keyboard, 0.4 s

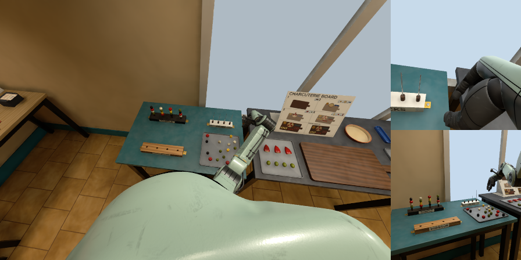R 338 757 572, -24 95 21, 50 -6 86, 15, tips 19 31 149, 20 79 150, 8 52 90, -13 48 80. Base. Camera 927, 0 83 56, 100 0 0

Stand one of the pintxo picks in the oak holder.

> a30 f63 w45 e10 j5 x15 thumb 1 15 -3 index 1 -10 -2 middle 0 0 -3 ring 0 0 -3
